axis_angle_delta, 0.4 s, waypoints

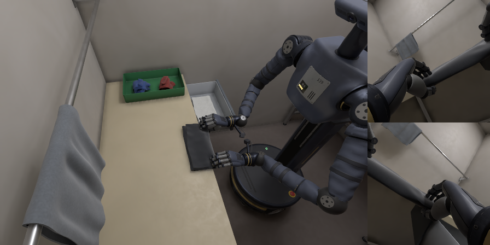R 539 -96 800, 86 -2 -51, 51 1 86, 33, tips 16 22 124, 21 71 125, 4 70 125, -13 68 122, -28 90 109. L 539 106 799, 86 -10 -50, -51 0 -86, 35, tips 15 -22 124, 21 -71 125, 4 -73 125, -13 -71 122, -28 -68 109. Base. Camera 779 529 1636, -13 -63 -76, -98 20 0

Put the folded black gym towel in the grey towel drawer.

right position: 0.3 0.0 0.4; rotation: 0.34 -0.94 -0.07 0.1; gripper: 2.1; thumb: -0.1 0.6 0.0; index: 0.0 -0.6 0.0; middle: 0.0 -0.7 0.0; ring: 0.0 -0.8 0.0; little: 0.0 0.0 0.0
left position: 0.4 0.0 0.4; rotation: -0.56 -0.83 0.00 0.1; gripper: 1.1; thumb: 0.0 -0.7 0.0; index: 0.0 0.8 0.0; middle: 0.0 0.6 0.1; ring: 0.0 0.9 0.0; little: 0.0 0.8 0.0
base: -0.1 0.0 0.0
